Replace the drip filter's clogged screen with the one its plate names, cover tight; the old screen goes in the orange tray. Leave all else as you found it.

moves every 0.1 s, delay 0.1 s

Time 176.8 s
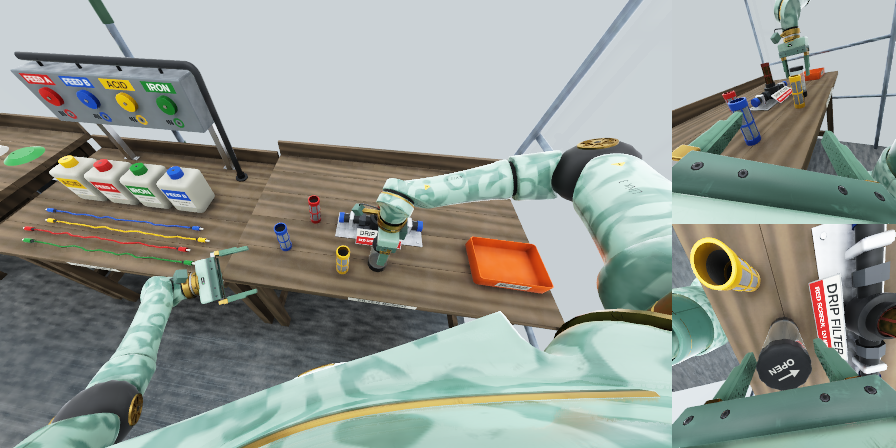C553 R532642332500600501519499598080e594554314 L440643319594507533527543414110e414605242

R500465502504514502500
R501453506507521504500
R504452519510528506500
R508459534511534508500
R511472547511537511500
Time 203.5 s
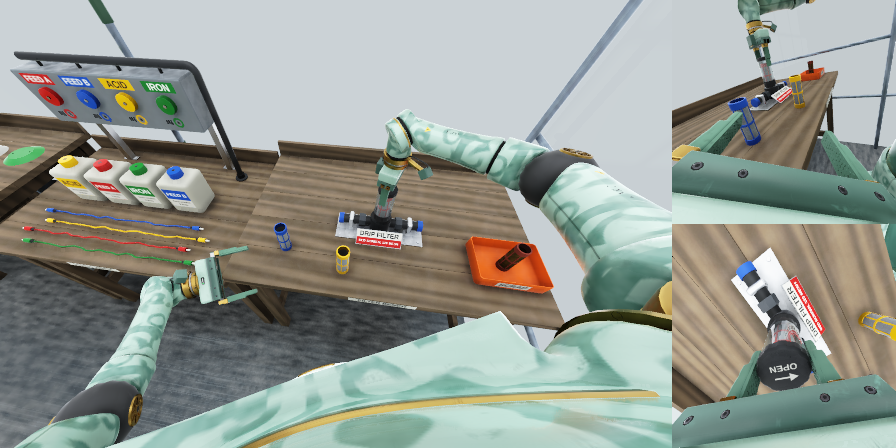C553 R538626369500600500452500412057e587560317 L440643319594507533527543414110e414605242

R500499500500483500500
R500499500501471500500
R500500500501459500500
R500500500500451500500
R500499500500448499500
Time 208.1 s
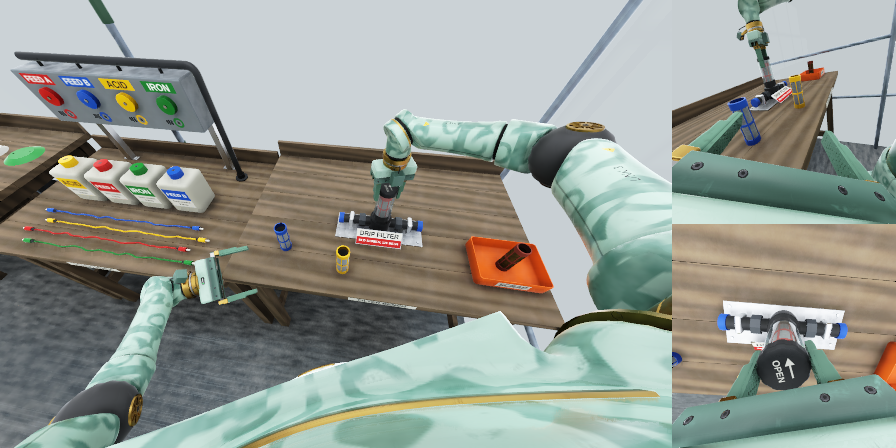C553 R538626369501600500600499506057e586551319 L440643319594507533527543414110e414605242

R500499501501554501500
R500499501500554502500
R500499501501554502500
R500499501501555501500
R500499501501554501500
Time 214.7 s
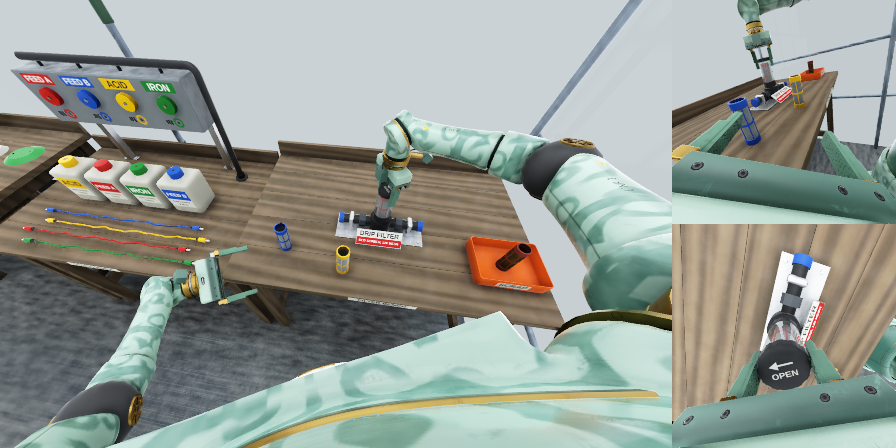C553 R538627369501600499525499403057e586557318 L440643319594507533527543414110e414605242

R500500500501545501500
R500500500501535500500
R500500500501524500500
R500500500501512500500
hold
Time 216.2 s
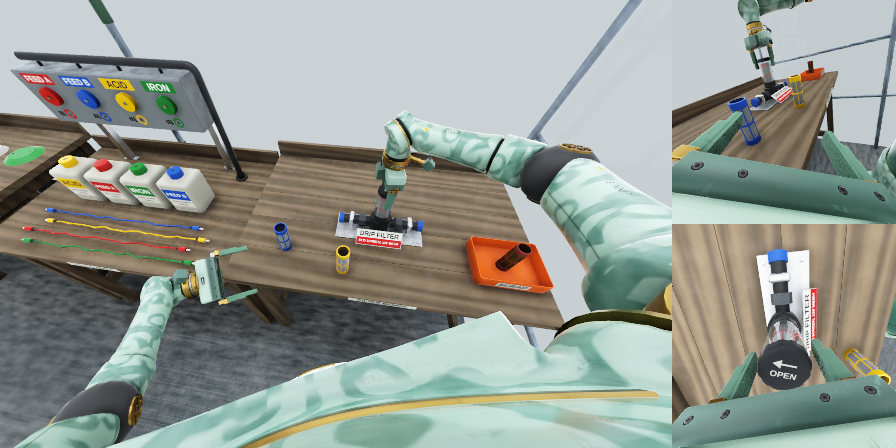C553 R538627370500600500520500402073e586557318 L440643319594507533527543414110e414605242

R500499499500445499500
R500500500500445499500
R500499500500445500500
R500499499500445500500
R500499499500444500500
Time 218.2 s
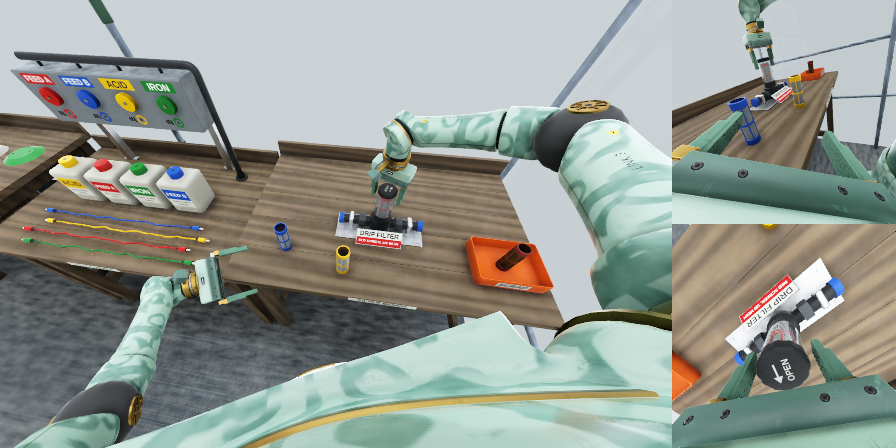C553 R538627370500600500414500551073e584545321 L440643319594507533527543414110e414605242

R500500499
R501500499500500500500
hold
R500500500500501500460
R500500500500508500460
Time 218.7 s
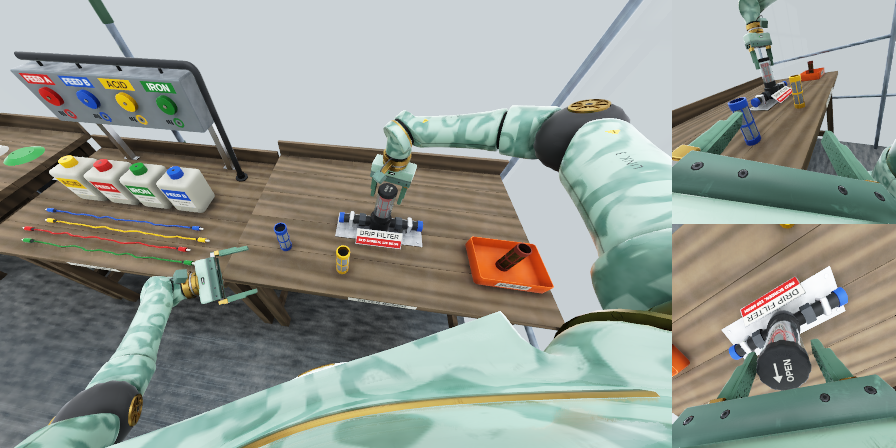C553 R538627370500600500409500541073e584544321 L440643319594507533527543414110e414605242

R500499500500517500460
R500499500500529500490
R500499500500541500490
R500499500500550500490
R499500500500555500500
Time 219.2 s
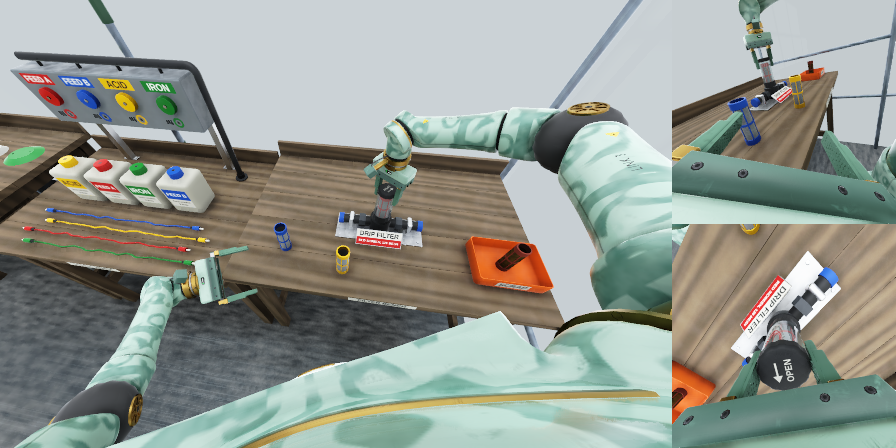C553 R538627370500600500435500576057e585545321 L440643319594507533527543414110e414605242

R499500500500557501500
R499500500500557501500
R499500500500557501500
R499499500500557501500
R499499500500557501500
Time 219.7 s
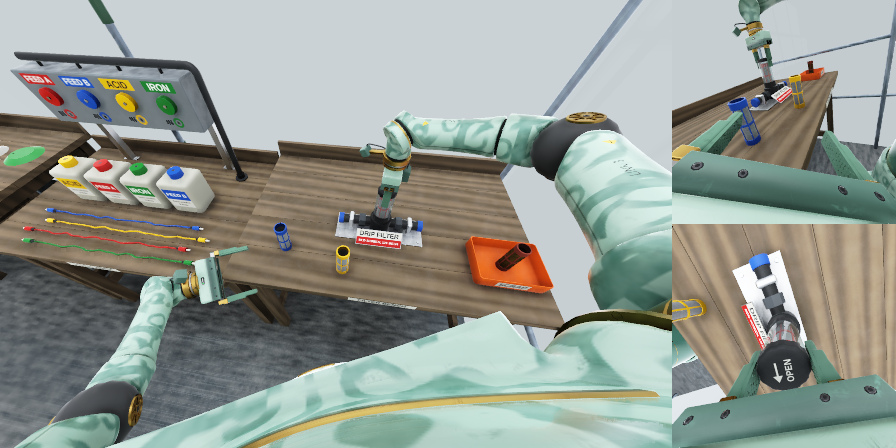C553 R538627370501600500536500593056e585548320 L440643319594507533527543414110e414605242

R499499500500557501500
R499499500500557501500
R499499500500557501500
R499500501500558501500
R500500501501557501500
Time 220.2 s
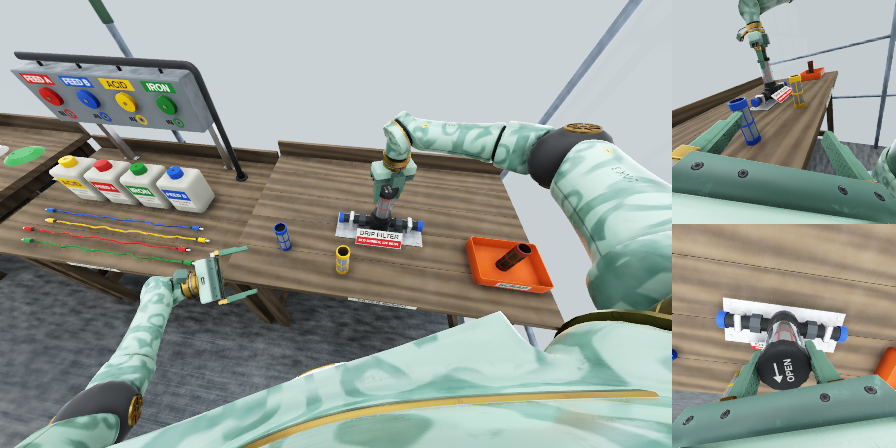C553 R538627369501600500600499499056e586553319 L440643319594507533527543414110e414605242

R500500501501557501500
R500500501501557501500
R500500501501557501500
R500500501501557501500
R500500501501552501500e501503499
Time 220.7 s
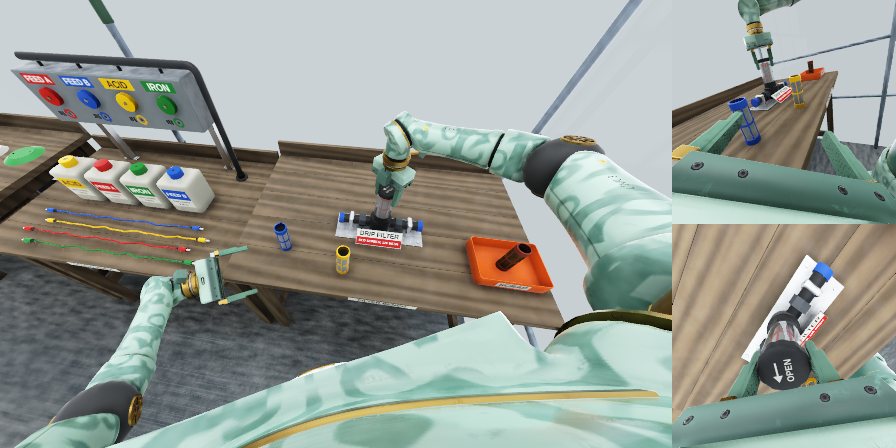C553 R538627369501600499554499416056e586556318 L440643319594507533527543414110e414605242

R500500500501547501500
R500499500501540500500
R500499500501534500500
R500499500501528500500
R500499500501523500500
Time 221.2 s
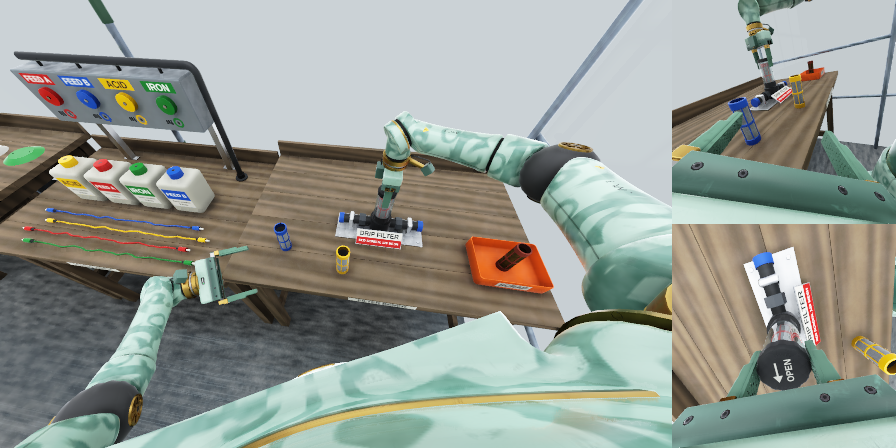C553 R538627369500600499474499403056e586558317 L440643319594507533527543414110e414605242

R500499500501517500500
R500499500500515500500
R500499500500512500500
hold
hold
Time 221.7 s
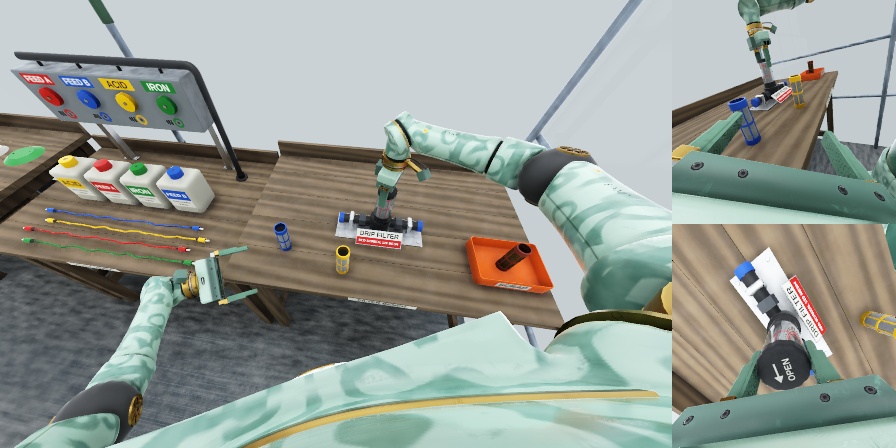C553 R538627370500600500450500413057e586560317 L440643319594507533527543414110e414605242

R500499500500503500540
R500499500500503500540
R500500500500503500540
R500500499500501500518
hold
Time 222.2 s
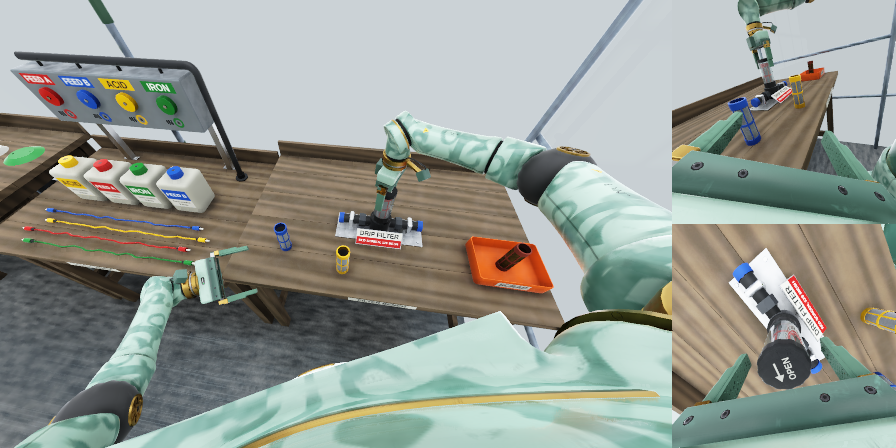C553 R538627370500600500447500415110e586560317 L440643319594507533527543414110e414605242

hold
R501498500
R500490500500497500500
R500479499501491500500
R501464495505481500500
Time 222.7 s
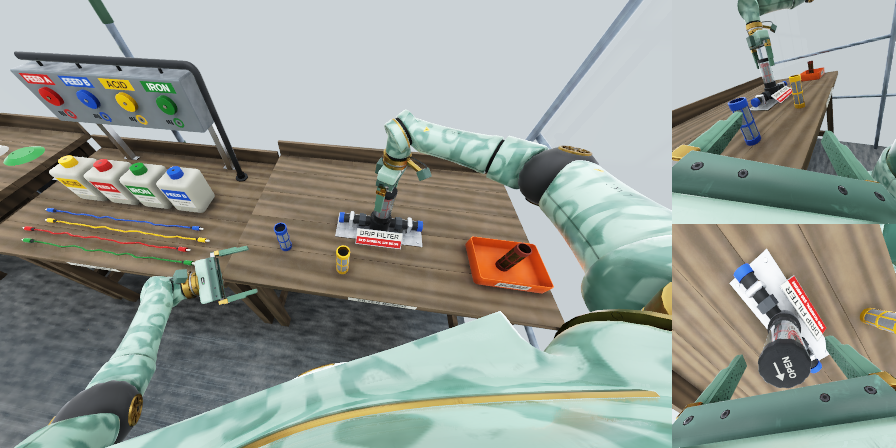C553 R538624370500600500450500413110e587557317 L440643319594507533527543414110e414605242

R502453489509471500500
R503458481516464498500
R504469476521461497500
R503479478518469496500
R502487485513480496500
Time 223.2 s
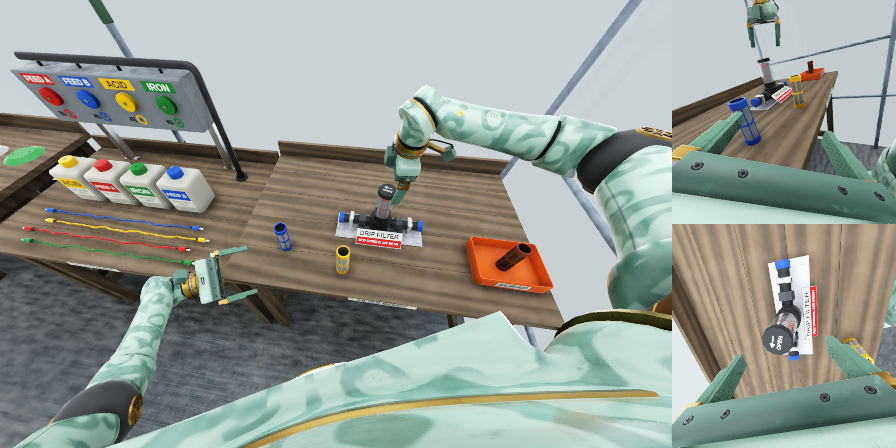C553 R539604361496596526508527404110e605548309 L440643319594507533527543414110e414605242

R500494493506490498500
hold
R500500500500500500500
hold
hold
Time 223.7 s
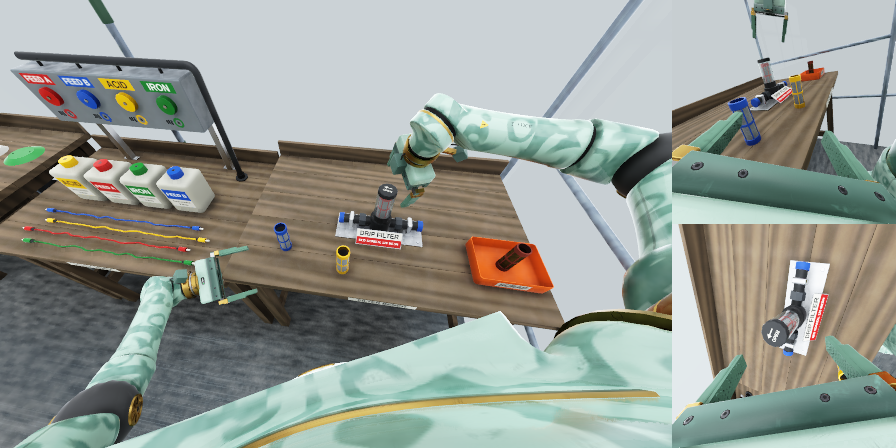C553 R539602358495594534521534408110e607547307 L440643319594507533527543414110e414605242

hold
hold
hold
hold
hold
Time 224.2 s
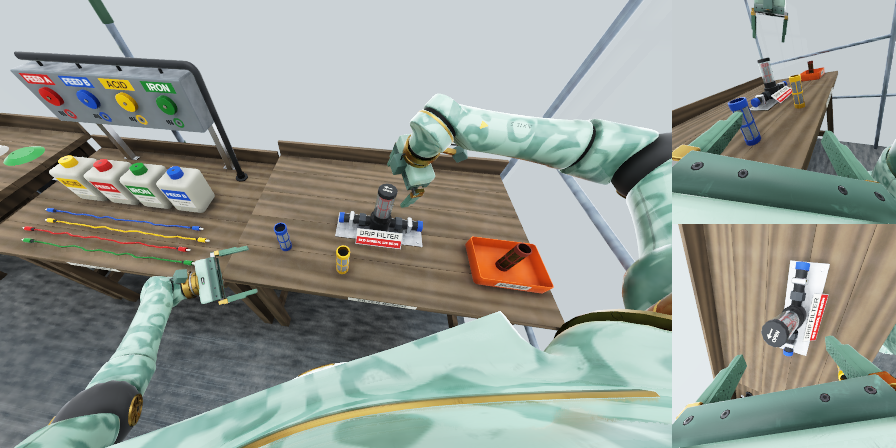C553 R539602358495594534521534408110e607547307 L440643319594507533527543414110e414605242

done
